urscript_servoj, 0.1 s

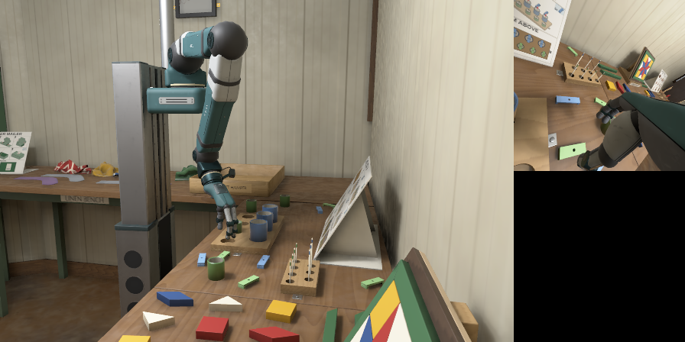R joints 56 84 132 -73 0, 229 -220 93, 0 0 -100, 56 -83 0, 68, tips 15 5 125, 21 88 126, 4 89 126. Torso joints 977. Base. Camera 444 -1296 456, -11 98 -17, 99 11 0
servoj([0.9722, 1.4597, 2.3082, -1.2689, 0.0063])
rq_move(73)
set_thumb([0.015, 0.005, 0.125])
set_index([0.021, 0.088, 0.126])
set_middle([0.004, 0.089, 0.126])
set_torso([0.977])
set_base([0.000, 0.000, 0.0000])

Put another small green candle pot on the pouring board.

servoj([1.0702, 1.3952, 2.2303, -1.1265, 0.0047])
set_thumb([0.015, 0.005, 0.124])
set_base([0.000, 0.000, -0.0002])
